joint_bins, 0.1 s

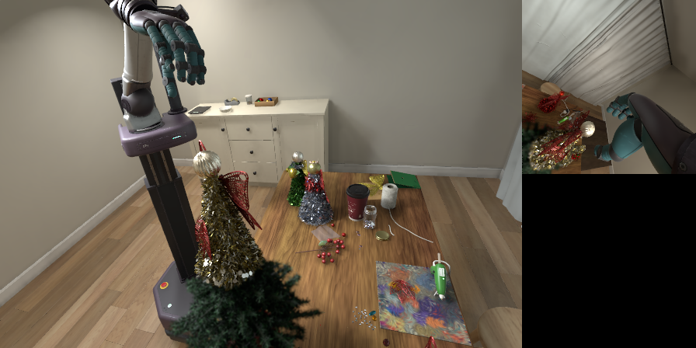R joints -28 30 -44 68 -130 -38 127, 733 46 718, 38 -12 -92, 87 38 31, 67, tips 15 6 125, 21 88 126, 4 88 125, -12 88 122, -28 89 109. Torso joints 914. Camera 1232 -59 800, -80 36 -49, 47 88 -12

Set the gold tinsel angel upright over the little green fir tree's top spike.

done
